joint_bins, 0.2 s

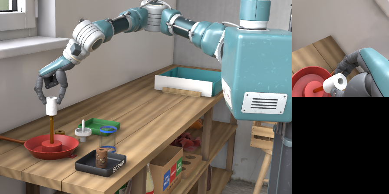R joints 108 44 -110 105 65 -63 70, 603 -120 169, 1 -1 -100, 100 0 1, 23, tips 15 27 124, 24 65 125, 6 66 125, -10 43 56, -22 42 51. Torso joints 623. Base. Camera 306 1106 502, 1 -97 -25, -100 -2 4

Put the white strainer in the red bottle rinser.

123 127 121 129 119 135 136 24 128 128 128 128 128 128 128 128 128 128 128 128 128 128 128 127 128 128 128
